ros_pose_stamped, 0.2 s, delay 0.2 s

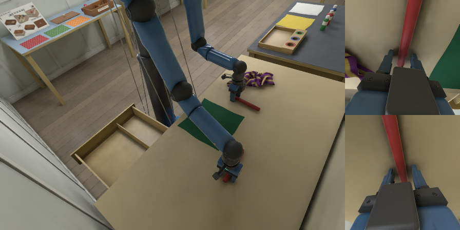R 555 -423 812, 0 0 -100, 99 -13 0, 50. L 416 88 812, 0 0 -100, -28 -96 0, 50. Base. Camera 631 -836 1698, -42 53 -74, 85 50 -13
right_pose: {position: {x: 0.5550, y: -0.4230, z: 0.8120}, orientation: {x: 0.750, y: 0.661, z: 0.000, w: 0.000}}
right_gripper: {position: 0.0495}
left_pose: {position: {x: 0.4159, y: 0.0883, z: 0.8120}, orientation: {x: 0.990, y: -0.142, z: 0.000, w: 0.000}}
left_gripper: {position: 0.0496}
base: {forward: 0.0000, left: 0.0000, turn_left: 0.000}

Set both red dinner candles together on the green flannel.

right_pose: {position: {x: 0.5547, y: -0.4232, z: 0.8121}, orientation: {x: 0.751, y: 0.661, z: 0.000, w: 0.000}}
right_gripper: {position: 0.0164}
left_pose: {position: {x: 0.4170, y: 0.0883, z: 0.8122}, orientation: {x: 0.990, y: -0.142, z: 0.000, w: 0.000}}
left_gripper: {position: 0.0142}
base: {forward: 0.0001, left: 0.0000, turn_left: 0.000}
